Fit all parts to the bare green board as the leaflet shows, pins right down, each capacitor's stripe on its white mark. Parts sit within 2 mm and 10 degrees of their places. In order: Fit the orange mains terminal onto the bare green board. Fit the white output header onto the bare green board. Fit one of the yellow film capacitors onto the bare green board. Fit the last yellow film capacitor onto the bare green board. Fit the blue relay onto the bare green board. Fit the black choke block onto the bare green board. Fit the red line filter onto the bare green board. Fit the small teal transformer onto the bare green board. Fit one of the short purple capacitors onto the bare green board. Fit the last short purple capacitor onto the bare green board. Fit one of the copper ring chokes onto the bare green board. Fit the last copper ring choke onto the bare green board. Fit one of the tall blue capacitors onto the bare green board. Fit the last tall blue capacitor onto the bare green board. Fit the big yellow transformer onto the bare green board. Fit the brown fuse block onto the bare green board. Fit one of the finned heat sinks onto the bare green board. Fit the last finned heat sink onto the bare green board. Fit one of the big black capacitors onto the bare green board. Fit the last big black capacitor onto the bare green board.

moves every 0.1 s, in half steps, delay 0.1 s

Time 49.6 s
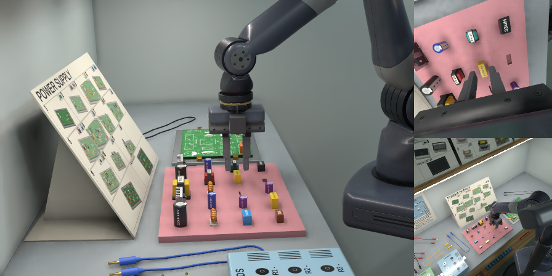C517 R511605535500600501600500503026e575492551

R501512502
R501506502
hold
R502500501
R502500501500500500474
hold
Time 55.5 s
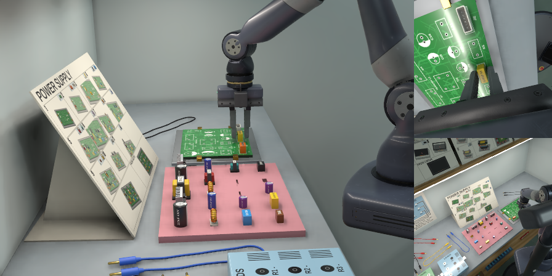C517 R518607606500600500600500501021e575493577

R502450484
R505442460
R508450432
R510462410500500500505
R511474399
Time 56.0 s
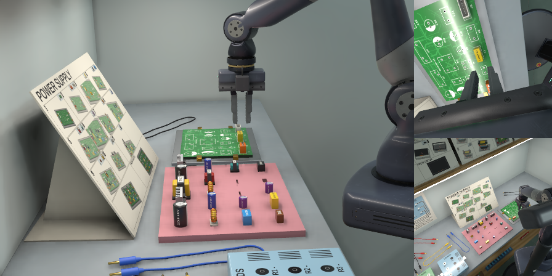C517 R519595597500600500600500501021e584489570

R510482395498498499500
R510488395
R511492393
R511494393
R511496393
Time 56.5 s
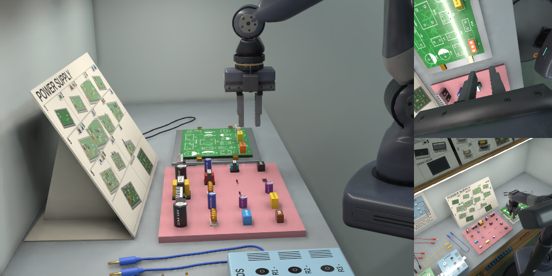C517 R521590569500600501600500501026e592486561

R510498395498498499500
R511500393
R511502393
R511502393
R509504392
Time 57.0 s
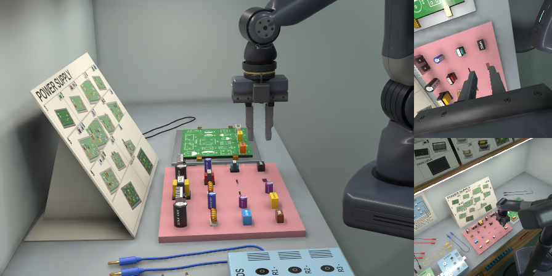C517 R524590539500600501600500502026e594486556

R509508392
R510512395498498499500
R509518405
R508526419
R505528443
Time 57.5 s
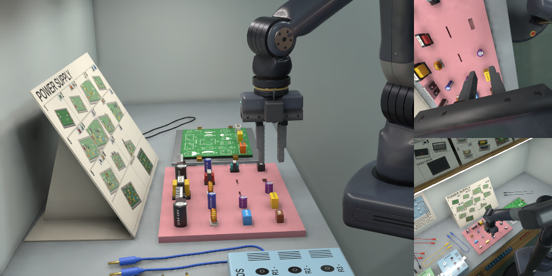C517 R526593511500600501600500503026e588488547

R502526469
R500516492
R500508500
hold
hold
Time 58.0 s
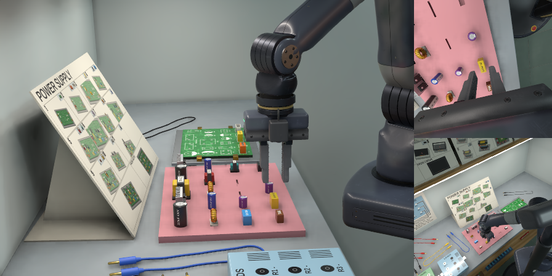C517 R527598503500600501600500503026e584490542

hold
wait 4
R499510502
R499522502
R499532502
R500534500500502500500
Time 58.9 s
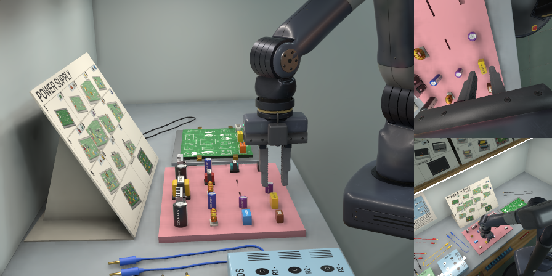C517 R526601503500600500600500503026e583491541

R500528500
R501520502
R501512502
R501506502500500500474
hold
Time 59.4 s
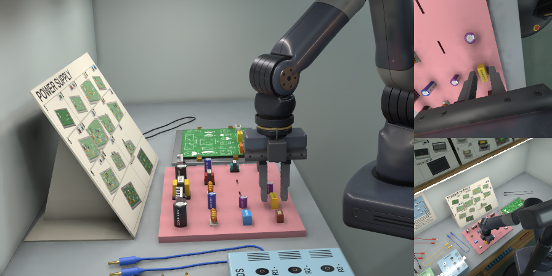C517 R526608503500600500600500502026e579492538

R500500500
hold
R502498501
R501488502
R501474504500498500500
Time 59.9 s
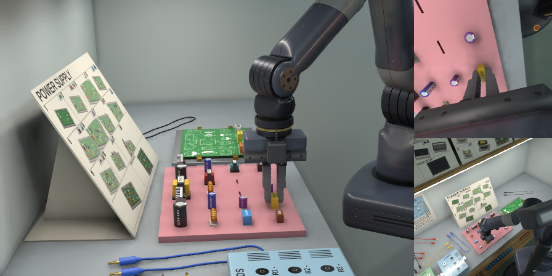C517 R526608503500600501600500502012e579493538

R499456512500494500500
R496442528500486500500
R490444559500472500500
R482454586500458500500
R477468606502448501500
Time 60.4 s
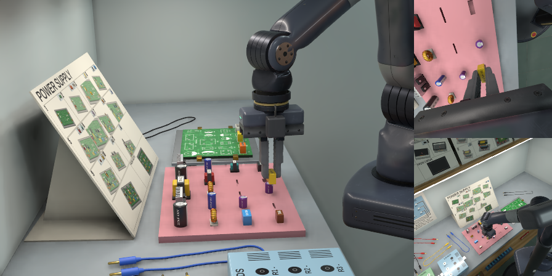C517 R525596510500600500599500515012e585489545

R476478618502442501500
R477488620502440501500
R477492620501440502500
R475496620501440502500
R475500620502440501500
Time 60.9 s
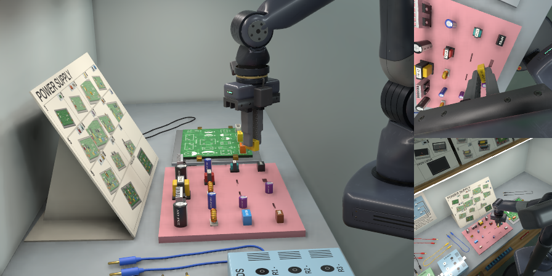C517 R518591540500600500578500563012e589487555

R475504622502440501500
R475506622502440501500
R477512620502440501500
R476520616502444501500
R478532604502450501500
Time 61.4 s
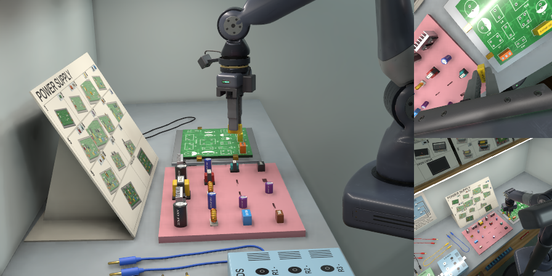C517 R512592572500600499532501595012e584488563

R482542586502458501500
R489544555504472501500
R495540528502486501500
R500526508
R501514502
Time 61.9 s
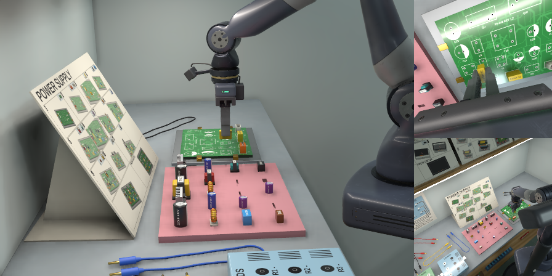C517 R508602591500600500500500600012e573493571

hold
hold
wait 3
R502500499
hold
hold
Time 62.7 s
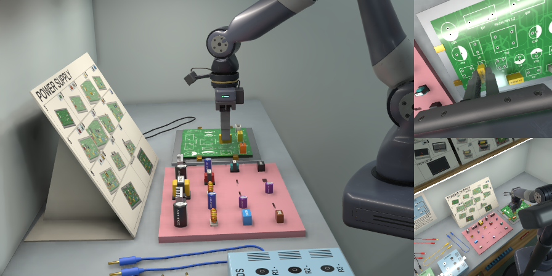C517 R508604592500600500500500600012e572493571

R502498501
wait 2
R501502502
R499504504
R499506502
R502506501
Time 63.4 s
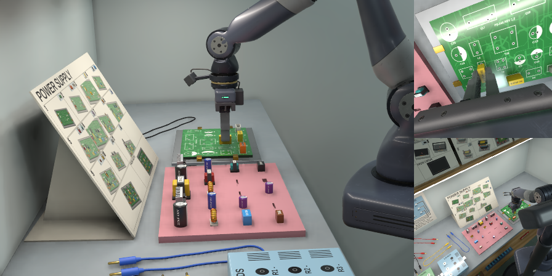C517 R508605592500600500500500600012e572494572

R502508501
R502508501
R502508501
R502506501
R502504501
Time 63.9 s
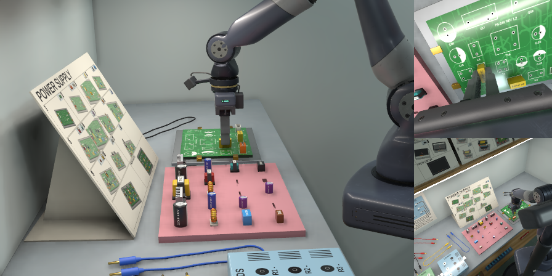C517 R508607592500600500500500600012e571494572

hold
hold
R502502501500500500510
R502502501500500500509
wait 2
R502492501
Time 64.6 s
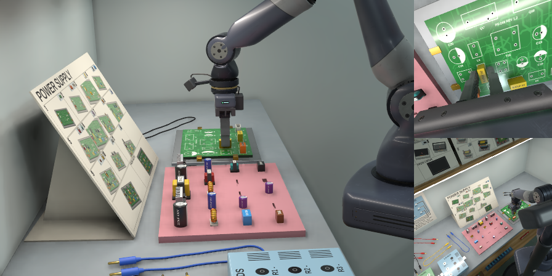C517 R508608592500600500500500600021e570495572

R502482501
R502470501
R502458499
R502454486500506500500
R503460468500514500500
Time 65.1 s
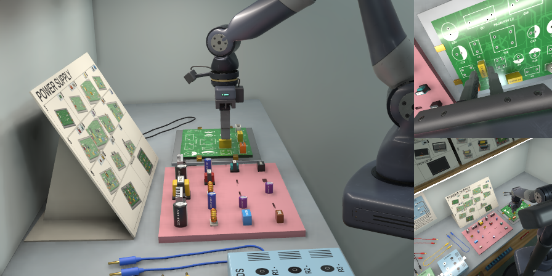C517 R508602592500600500500500600021e573493571

R503472443500524500500
R506480417500534500500
R508486396498542499507
R508490382498550499500
R507494377498552499500
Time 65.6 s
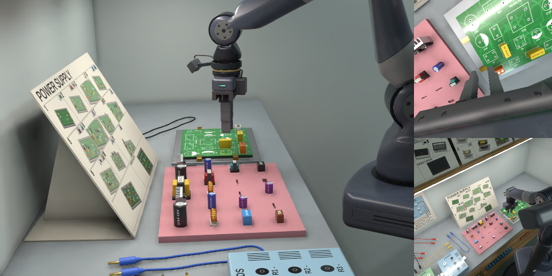C517 R509594574500600500525500597026e579490564

R507496375498552499500
R509496376498552499500
R509498376498552499500
R509500378498552499500
R507500377498552499500
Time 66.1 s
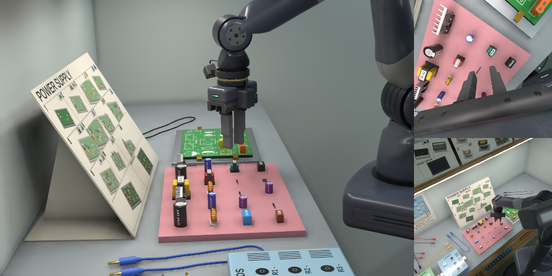C517 R510593540500600501568499573028e581489554

R507500375498552499500
R507502377498552501500
R506504379498552499500
R505506383498550499500
R505508398498542499500
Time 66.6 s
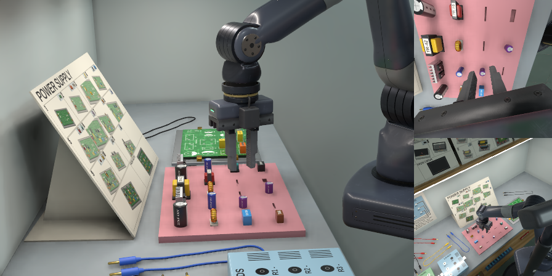C517 R512594506500600501595500532028e576493541

R506512417498534499500
R503514443498526499500
R501516467498514501500
R501512488498506501500
R502506499
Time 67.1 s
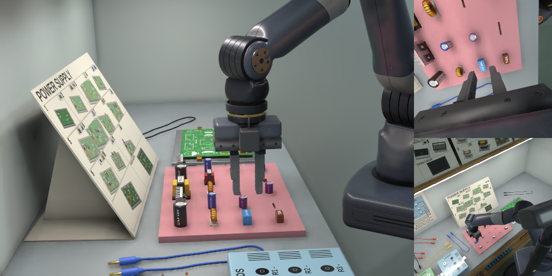C517 R512598486500600500600500504028e572498531

hold
hold
R499498502
R499504502
R497518503502500501500
R497528503
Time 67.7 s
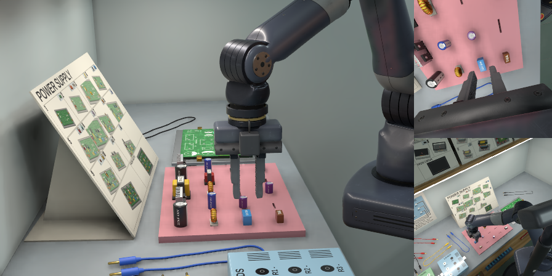C517 R512599486500600500600500503028e572498531

R498536501
R499534502
R501526502
R501518502500500500500
R501510502
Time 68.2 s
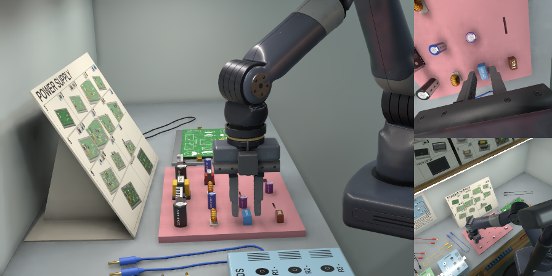C517 R512608486500600501600500503028e568501528

hold
R500500500
R500500500500500500472
hold
hold
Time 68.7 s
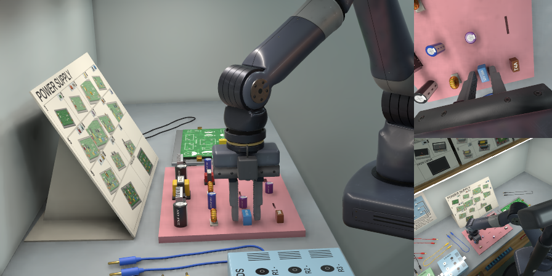C517 R512609486500600501600500503022e568501527

hold
R501496502
R501486502
R503474505
R502458515
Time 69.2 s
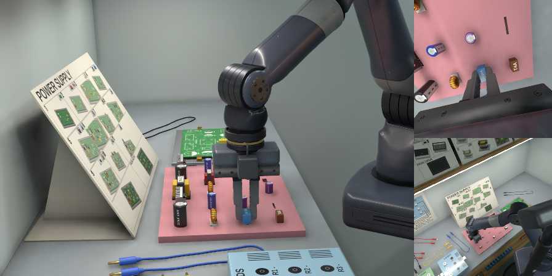C517 R512608486500600501600500503014e568501528

R502444532
R504446561
R507458587
R507470604500502500500
R506478607
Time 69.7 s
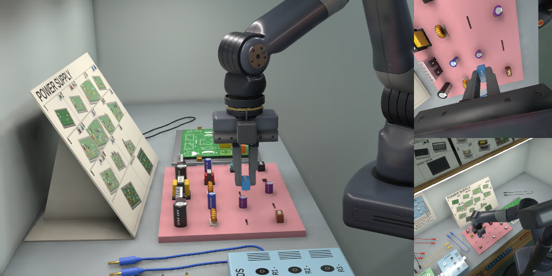C517 R512596499500600501600500503014e575494538

R505486609
R505490611
R505492611
R507494612
R507496612
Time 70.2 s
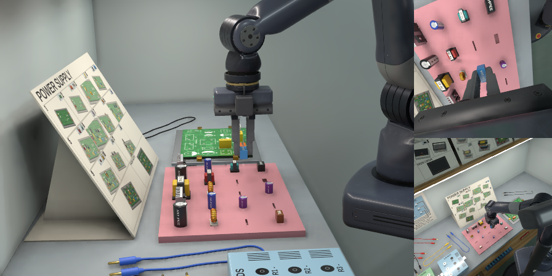C517 R514592528500600500600500502014e583489551

R505496609502502501500
R505498611
R505498611
R505500609
R507502612
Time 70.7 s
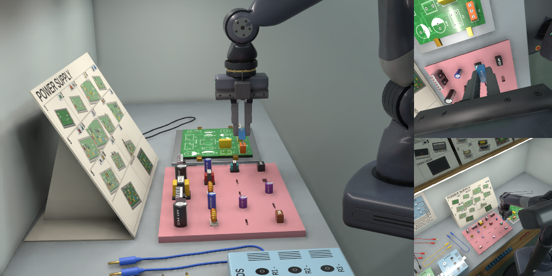C517 R515591558500600500600500501014e587487559

R505504611
R505504611
R504506613
R504508613
R505512609502502501500
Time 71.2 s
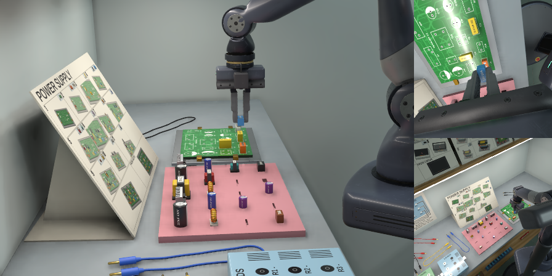C517 R517592589500600500600500501014e585488567

R504518607
R505528595
R504538576
R500540546
R499538518500500500500
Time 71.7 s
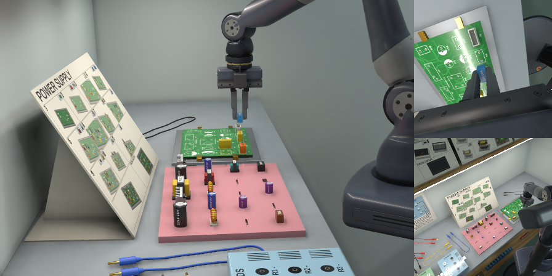C517 R518599615500600500600500500014e579492579

R501526504
R502512501
hold
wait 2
R502500501
R502502501
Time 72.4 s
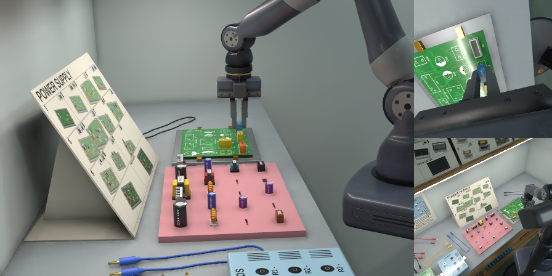C517 R518605617500600500600500500014e575494581

R502506499
R501508498
R500508500
R502508501
R502508501
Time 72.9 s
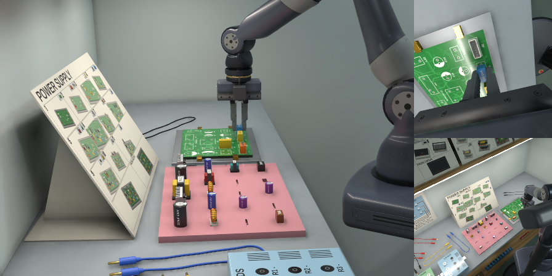C517 R518606617500600500600500500014e574495582

R500508500
R502506501
R502502501
hold
hold
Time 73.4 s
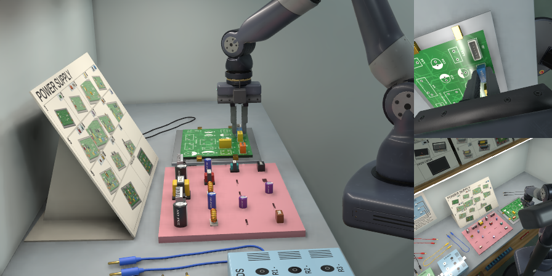C517 R518608617500600500600500500014e574495582

R502500501500500500510
R502500501500500500509
hold
hold
R501494498
R501484498
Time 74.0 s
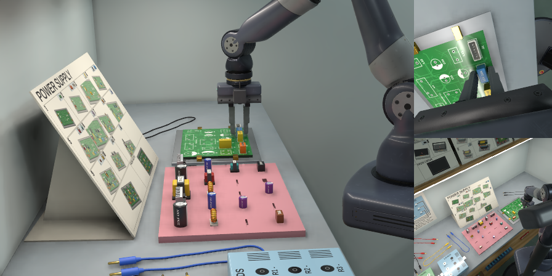C517 R518608617500600500600500500023e573495582

R502470494
R504454487
R507450467
R508456440
R511466416500498500506
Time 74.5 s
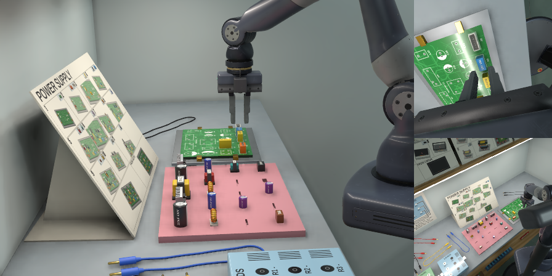C517 R519600614500600500600500500023e579492578

R512478404
R513486400
R514492398
R514498396498498499500
R514500396
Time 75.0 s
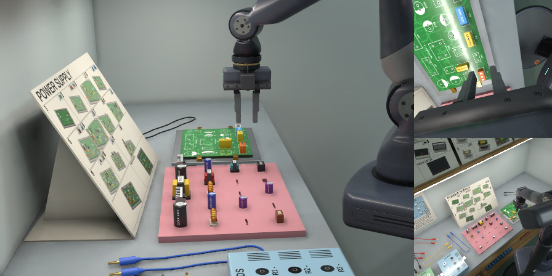C517 R521594588500600501600500501029e588487566

R512502397
R511504399
R511508408498498499500
R511514422
R507518446
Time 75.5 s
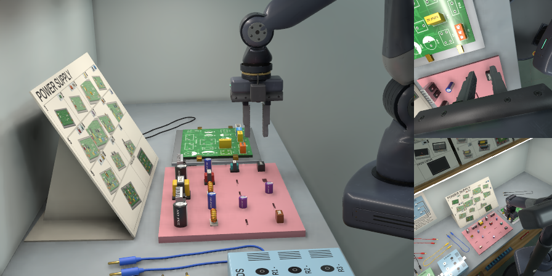C517 R524595560500600501600500503029e593486560

R504518470
R501514488
hold
R502502501
hold
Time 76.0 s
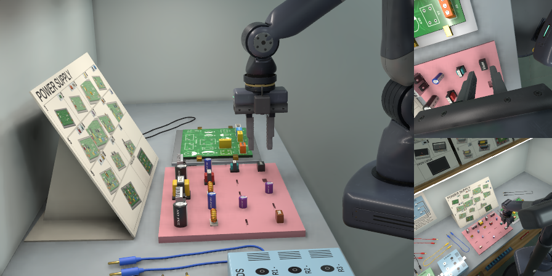C517 R525598552500600500600500503029e591486558

hold
hold
hold
R499500502
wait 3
R501512502
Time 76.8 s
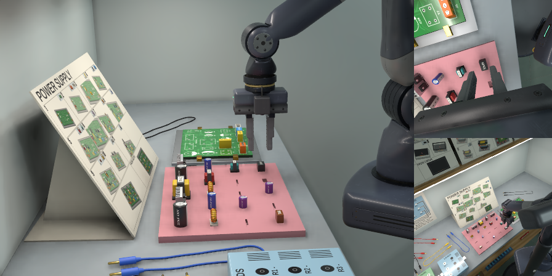C517 R525599552500600500600500503029e591486558

R504524501500502500500
R504534501502502501500
R502534501
R502530501500502500500
R502522501
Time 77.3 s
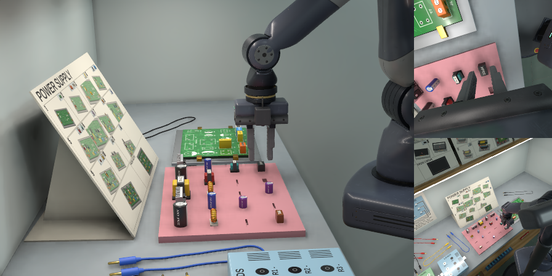C517 R525605552500600501600500502029e586488557

R502514501
R501508502499500502471
R501502502
hold
hold
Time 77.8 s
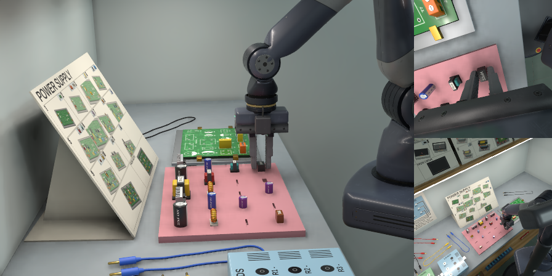C517 R525609552500600501600500501016e583488557

R500498500
R500490500
R502478501500498500500
R500458506500494500500
R495444511500490500500
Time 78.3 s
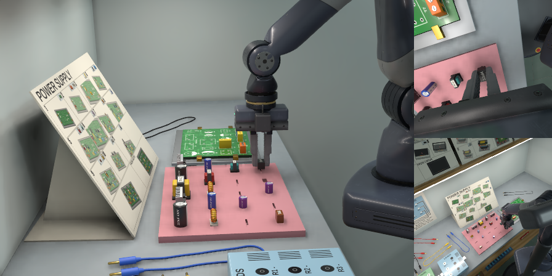C517 R525607552500600501600500502015e585488557

R488446520500480500500
R482456528500468500500
R473466538500458500500
R469476545500450500500
R468484547500448500500
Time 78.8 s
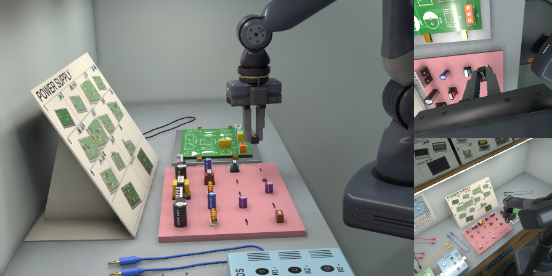C517 R521594559499600500597501526015e591486559

R466488549502446501500
R466494549502444501500
R466498549502444501500
R466498549500444500500
R465500551500444500500
